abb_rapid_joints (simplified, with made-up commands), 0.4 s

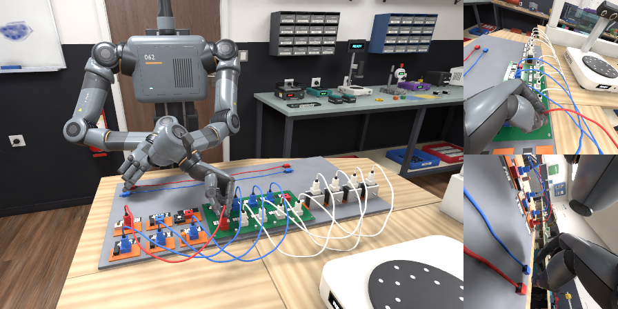R joints 23 29 -67 110 -33 -113 55, 466 -146 47, 14 -69 -71, 96 -9 28, 10, tips 16 28 124, 25 65 125, 6 44 75, -13 40 66. L joints 36 0 -33 69 -26 -98 162, 674 112 61, 73 3 -68, 27 -93 25, 0, tips 16 -37 124, 24 -49 124, 6 -45 64, -13 -42 57. Torso joints 689. Base. Camera 1190 36 444, -90 17 -41, 19 98 -1
T_ROB_R: MoveAbsJ [22.7,28.9,-66.7,110.3,-33.1,-113.4,54.9], v10, fine, tool0;
T_ROB_R: g_MoveTo 10.3;
T_ROB_R: Set_thumb [16.3,27.6,123.8];
T_ROB_R: Set_index [25.1,65.1,125.0];
T_ROB_R: Set_middle [5.6,43.6,74.7];
T_ROB_R: Set_ring [-13.1,40.3,66.4];
T_ROB_L: MoveAbsJ [36.0,-0.2,-32.7,68.9,-26.3,-98.2,161.5], v10, fine, tool0;
T_ROB_L: g_MoveTo 0.0;
T_ROB_L: Set_thumb [15.6,-36.5,123.9];
T_ROB_L: Set_index [23.7,-49.1,124.5];
T_ROB_L: Set_middle [5.6,-44.9,64.0];
T_ROB_L: Set_ring [-13.5,-42.2,56.9];
Set_torso [688.8];
Set_base [0.0,0.0,0.0];

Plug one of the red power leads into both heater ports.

T_ROB_R: MoveAbsJ [22.6,28.9,-66.7,110.4,-33.1,-113.4,55.0], v10, fine, tool0;
T_ROB_R: g_MoveTo 10.7;
T_ROB_R: Set_thumb [15.7,27.1,123.6];
T_ROB_R: Set_index [24.9,65.5,125.3];
T_ROB_R: Set_middle [5.6,43.7,74.6];
T_ROB_R: Set_ring [-13.3,40.5,65.8];
T_ROB_L: MoveAbsJ [36.0,-0.2,-32.7,68.7,-26.3,-98.3,161.6], v10, fine, tool0;
T_ROB_L: g_MoveTo 12.5;
T_ROB_L: Set_thumb [16.6,-25.2,123.6];
T_ROB_L: Set_index [25.1,-66.0,124.5];
T_ROB_L: Set_middle [5.6,-43.4,74.0];
T_ROB_L: Set_ring [-13.4,-40.5,66.4];
Set_base [-0.1,0.0,0.0];
